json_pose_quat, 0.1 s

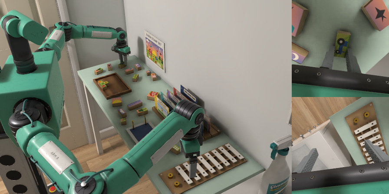R 601 -399 221, 0 0 -100, 0 100 0, 110. L 465 754 29, 1 0 -100, -65 76 0, 27. Base. Camera 393 -1112 1004, 9 82 -57, 99 -15 -6
{"right": {"position": [0.601, -0.399, 0.221], "rotation": [0.001, 0.000, -1.000, 0.000], "gripper": 0.110}, "left": {"position": [0.465, 0.754, 0.029], "rotation": [0.003, -0.347, 0.938, 0.000], "gripper": 0.027}, "base": [0.000, 0.000, 0.000]}

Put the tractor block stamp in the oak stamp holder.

{"left": {"position": [0.465, 0.754, 0.031], "gripper": 0.019}}
